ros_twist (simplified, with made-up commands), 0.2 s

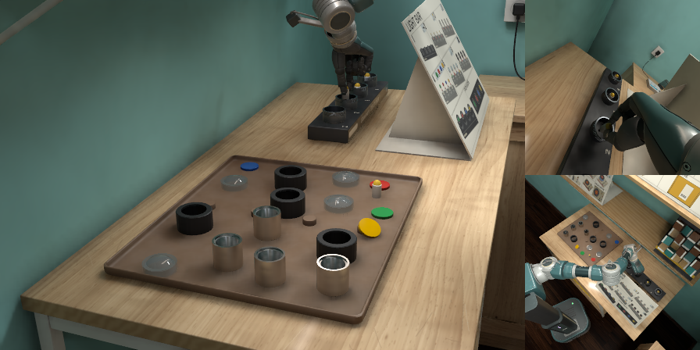R -90 -702 86, -5 0 -100, -99 -16 5, 3, tips 16 34 124, 16 59 125, 7 45 63, -10 43 56, -22 42 51. Base. Camera 1167 64 494, -71 -58 -39, -62 78 -3

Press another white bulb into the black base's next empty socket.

twist: {linear: {x: -0.003, y: 0.000, z: -0.031}, angular: {x: -0.02, y: 0.02, z: 0.00}}
gripper: {position: 0.000}
thumb: {thumb_x: 0.000, thumb_y: 0.000, thumb_z: 0.000}
index: {index_x: 0.000, index_y: 0.000, index_z: 0.000}
middle: {middle_x: 0.000, middle_y: 0.000, middle_z: 0.000}
ring: {ring_x: 0.000, ring_y: 0.000, ring_z: 0.000}
little: {little_x: 0.000, little_y: 0.000, little_z: 0.000}
cmd_vel: {linear: {x: 0.000, y: 0.000}, angular: {z: 0.00}}
